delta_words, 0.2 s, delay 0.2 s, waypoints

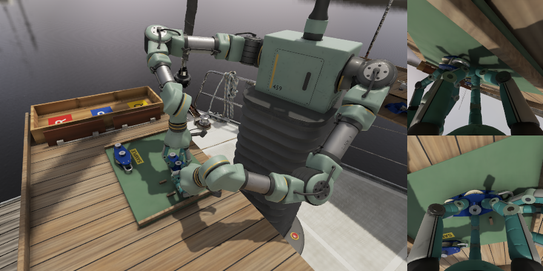R -65 552 621, 0 100 0, -24 0 -97, 29, tips 0 -22 146, 19 11 147, -20 12 147. L -58 574 541, -48 71 51, 6 61 -79, 0, tips 0 8 147, 6 -3 146, -7 -3 147. Base. Camera 1465, 3 57 82, 100 -5 0

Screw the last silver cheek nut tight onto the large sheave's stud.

R left 1 down 1 tipaway 1 cw 4 close 9t500504500i495497500m505497500 L right 1 tipaway 0t500497498i496504498m505504498 B500500500
